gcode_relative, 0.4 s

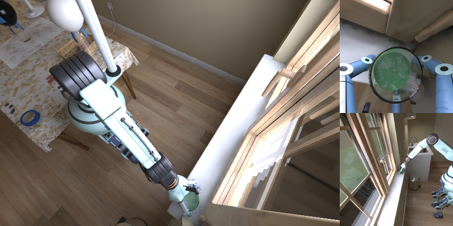R 639 -114 945, 54 -9 -84, -18 -98 -1, 80, tips 0 -51 146, 39 22 146, -42 24 146. Camera 616 -125 1706, -31 35 -88, 81 58 -6

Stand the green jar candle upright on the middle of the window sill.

G91 G1 X-3.5 Y7.8 Z30.9 A0.0 B0.0 C0.0 S64.9
M100 (index) 1.6 -0.3 0.7
